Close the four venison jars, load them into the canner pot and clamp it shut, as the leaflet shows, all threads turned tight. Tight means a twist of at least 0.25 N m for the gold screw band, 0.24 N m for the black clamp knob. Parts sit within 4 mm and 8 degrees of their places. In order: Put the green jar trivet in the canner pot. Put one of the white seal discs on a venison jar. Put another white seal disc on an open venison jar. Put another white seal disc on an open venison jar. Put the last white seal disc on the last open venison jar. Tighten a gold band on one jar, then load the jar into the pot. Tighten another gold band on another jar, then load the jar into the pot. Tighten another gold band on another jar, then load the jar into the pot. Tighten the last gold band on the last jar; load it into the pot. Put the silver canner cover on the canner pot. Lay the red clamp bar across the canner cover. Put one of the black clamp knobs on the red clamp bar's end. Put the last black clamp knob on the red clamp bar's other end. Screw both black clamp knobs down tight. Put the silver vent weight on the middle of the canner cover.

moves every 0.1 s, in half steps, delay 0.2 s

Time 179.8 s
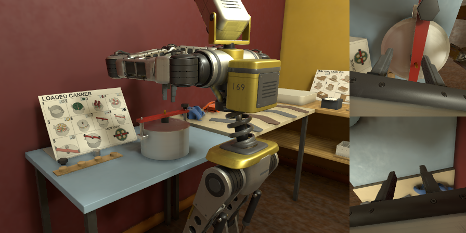C514 R498556628500600500431500573048e566507606 L489561557500600501566501425058e444517498

L397532451500452500500
L397532451500452500500
L397532451498450500500
L397532453500450500500
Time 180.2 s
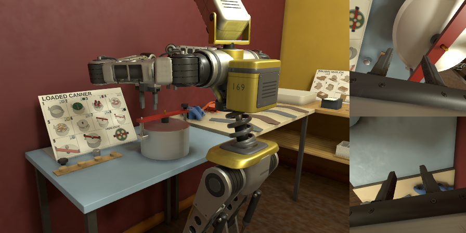C514 R498556628500600500431500573048e566507606 L466568546500600501589500454058e436521478

L397532451500452500500
L397532451500452500500
L397532453500450502500e499504447
L397532453500450502500e501498451
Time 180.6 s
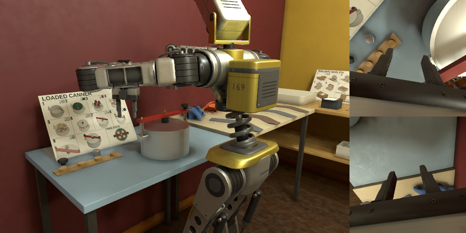C514 R498556628500600500431500573048e566507606 L443575535501600500600499491058e434524462

L397532451500452500500
L397532451500452500500
L397532451500450500500
L399534452500450502500
